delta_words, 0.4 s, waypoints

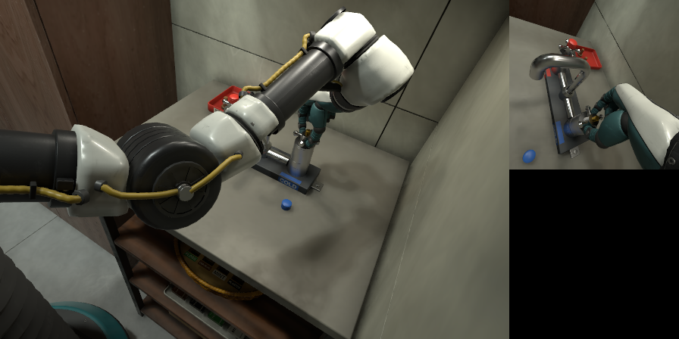R 150 380 495, 0 100 0, -27 0 96, 11, tips 15 29 124, 15 66 125, 7 45 63, -10 43 56, -22 42 51. Base. Camera 500, 8 70 71, 99 -11 0

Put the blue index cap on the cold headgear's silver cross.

R up 4 open 10t500492500i500507500m500498509r500497507l500498505 B500500500
